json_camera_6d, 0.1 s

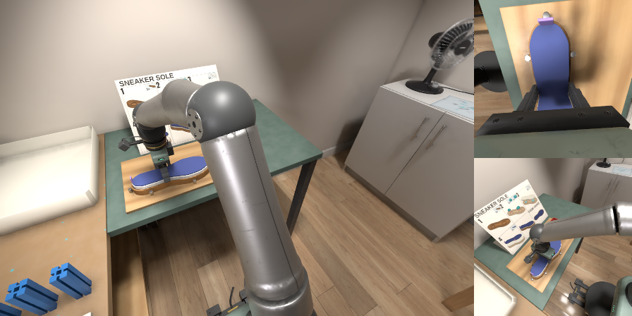R -253 51 730, -1 76 65, -44 -59 67, 57. Camera 572, 0 -75 -66
{"arm": {"position": [-0.253, 0.051, 0.730], "rotation": [-0.896, 0.281, -0.343, -0.443, -0.592, 0.673], "gripper": 0.057}}

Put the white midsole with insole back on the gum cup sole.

{"arm": {"position": [-0.253, 0.053, 0.731], "rotation": [-0.896, 0.291, -0.334, -0.443, -0.591, 0.674], "gripper": 0.078}}
